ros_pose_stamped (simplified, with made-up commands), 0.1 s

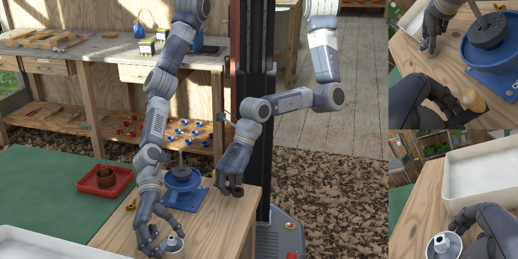R 750 -164 37, 37 67 -64, 88 -48 0, 64, tips 15 5 125, 24 83 125, 6 84 125, -10 40 66, -21 39 60. L 521 -44 45, 0 0 -100, -87 49 0, 11, tips 15 -32 124, 23 -58 126, 7 -59 125, -10 -43 56, -22 -42 51. Base. Camera 1428 67 723, -86 -19 -47, -19 98 -5
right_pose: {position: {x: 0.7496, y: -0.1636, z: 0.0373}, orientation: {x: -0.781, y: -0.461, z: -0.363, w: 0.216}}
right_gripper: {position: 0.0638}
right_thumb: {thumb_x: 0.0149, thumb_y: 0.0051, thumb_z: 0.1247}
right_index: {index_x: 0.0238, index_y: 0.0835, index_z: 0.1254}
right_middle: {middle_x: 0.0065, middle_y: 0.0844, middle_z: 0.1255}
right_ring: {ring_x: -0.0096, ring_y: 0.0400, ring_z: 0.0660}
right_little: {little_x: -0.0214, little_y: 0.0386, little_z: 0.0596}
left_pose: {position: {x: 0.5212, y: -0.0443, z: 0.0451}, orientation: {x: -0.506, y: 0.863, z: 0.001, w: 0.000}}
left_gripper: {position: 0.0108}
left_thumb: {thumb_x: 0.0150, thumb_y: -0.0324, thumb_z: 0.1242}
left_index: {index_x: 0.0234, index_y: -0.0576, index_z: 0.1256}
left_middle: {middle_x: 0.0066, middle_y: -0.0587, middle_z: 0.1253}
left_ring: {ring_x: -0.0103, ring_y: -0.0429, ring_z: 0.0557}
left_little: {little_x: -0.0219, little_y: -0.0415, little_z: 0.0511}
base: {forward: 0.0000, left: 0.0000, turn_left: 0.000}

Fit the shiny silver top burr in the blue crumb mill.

right_pose: {position: {x: 0.7532, y: -0.1567, z: 0.0301}, orientation: {x: -0.781, y: -0.461, z: -0.363, w: 0.215}}
right_gripper: {position: 0.0565}
right_thumb: {thumb_x: 0.0149, thumb_y: 0.0073, thumb_z: 0.1247}
right_index: {index_x: 0.0238, index_y: 0.0784, index_z: 0.1254}
right_middle: {middle_x: 0.0065, middle_y: 0.0793, middle_z: 0.1255}
right_ring: {ring_x: -0.0097, ring_y: 0.0400, ring_z: 0.0655}
right_little: {little_x: -0.0212, little_y: 0.0387, little_z: 0.0597}
left_pose: {position: {x: 0.5211, y: -0.0445, z: 0.0454}, orientation: {x: -0.506, y: 0.863, z: 0.001, w: 0.000}}
left_gripper: {position: 0.0000}
left_thumb: {thumb_x: 0.0182, thumb_y: -0.0510, thumb_z: 0.1179}
left_index: {index_x: 0.0218, index_y: -0.0462, index_z: 0.1217}
left_middle: {middle_x: 0.0061, middle_y: -0.0517, middle_z: 0.1226}
left_ring: {ring_x: -0.0106, ring_y: -0.0424, ring_z: 0.0560}
left_little: {little_x: -0.0212, little_y: -0.0406, little_z: 0.0518}
